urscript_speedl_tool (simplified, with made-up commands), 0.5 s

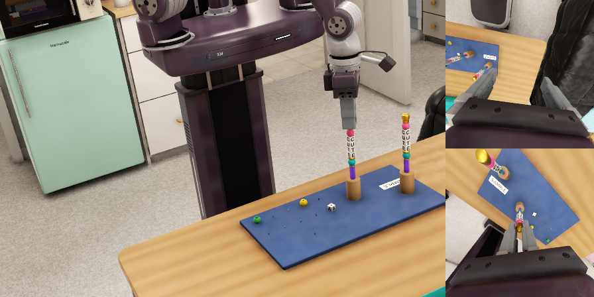R 192 576 1242, 0 100 -1, -25 -1 -97, 15. L 427 429 1416, 0 100 0, 92 0 40, 94. Base. Camera 778, -6 43 90, 99 15 0

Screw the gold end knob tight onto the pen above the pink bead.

right: speedl(in_tool([-0.001, 0.001, 0.000, 0.00, 0.00, -0.98]), a=5)
right: rq_move(174)
left: speedl(in_tool([0.000, 0.000, 0.000, 0.00, 0.00, 0.00]), a=5)
left: rq_move(0)
set_base([0.000, 0.000, 0.000])
